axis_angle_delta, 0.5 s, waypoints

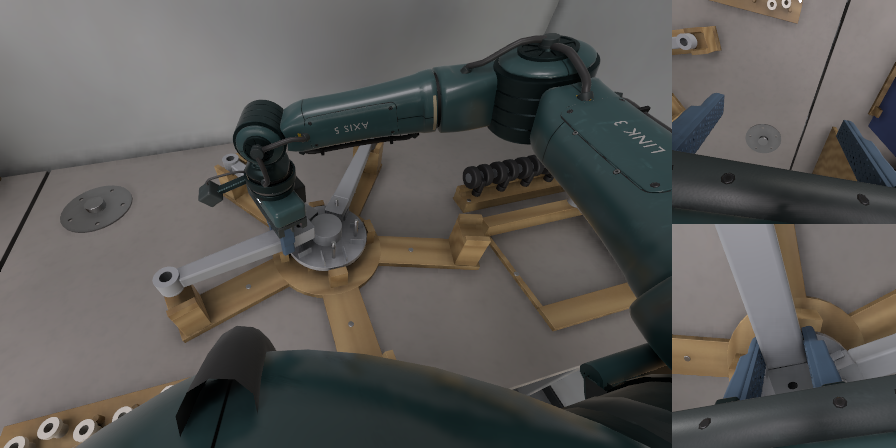R 453 -17 100, 1 2 -100, 95 32 1, 35. L 386 388 424, 0 0 -100, 0 100 0, 110. Base. Head -15 49. Camera 105 -20 526, 63 -17 -76, -26 -97 0

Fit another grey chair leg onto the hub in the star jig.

right position: -0.1 0.1 -1.3; rotation: 0.95 0.30 0.08 0.3; gripper: 2.4
left position: 0.0 0.0 0.0
base: 0.0 0.0 0.0
head: 0.2 -0.1
